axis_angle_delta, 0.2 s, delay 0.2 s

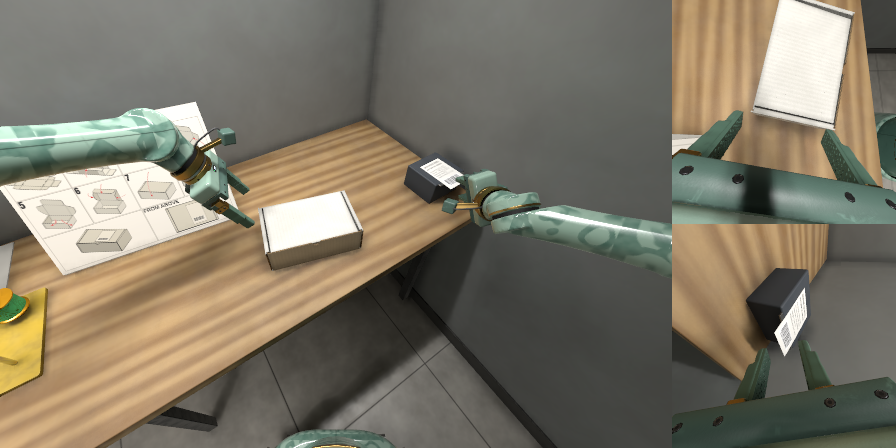R 647 -315 115, 87 -1 -50, 47 32 82, 36. L 562 201 145, 14 -45 -88, -95 -30 0, 97. Base. Head 0 50. Camera 152 0 566, 64 0 -77, 0 -100 0

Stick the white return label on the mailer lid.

right position: 5.3 -0.2 -2.9
left position: 0.0 0.0 0.0
base: 0.0 0.0 0.0
head: 0.2 0.0
